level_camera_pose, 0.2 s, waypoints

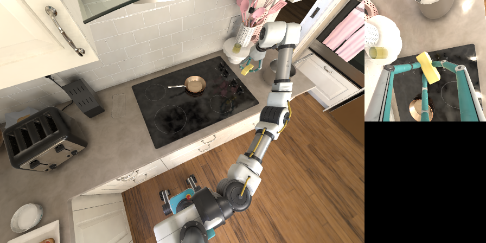R 403 639 684, 10 94 33, -27 34 -90, 32, tips 0 -21 199, 22 14 201, -19 9 199. Base. Camera 821, 0 90 44, 100 0 0
R601660421510594533473534410032t500500500i500500500m500500500 B500500500

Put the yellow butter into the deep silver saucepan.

R601660421510594533473534410017t500501500i495497498m501501500 B493444502
